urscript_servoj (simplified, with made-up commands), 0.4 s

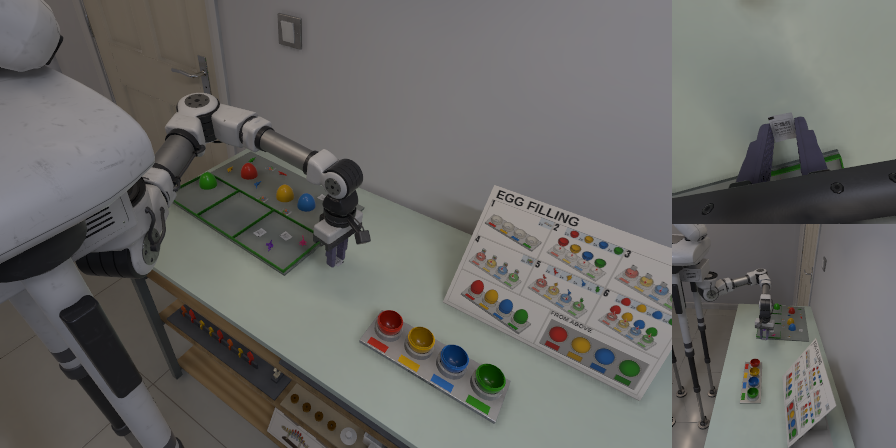R joints -32 99 91 122 83 85 9, 600 -196 92, 0 1 -100, -99 14 0, 23. Torso joints 631. Base. Camera 43 -550 761, 64 41 -65, 58 -82 5
servoj([-0.5617, 1.7287, 1.5917, 2.1240, 1.4440, 1.4817, 0.1529])
rq_move(201)
set_torso([0.631])
set_base([0.000, 0.000, 0.0000])

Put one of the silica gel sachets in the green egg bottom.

servoj([-0.2074, 1.7143, 1.6111, 1.9085, 1.4521, 1.4826, -0.0343])
rq_move(208)
set_base([0.000, 0.000, 0.0001])
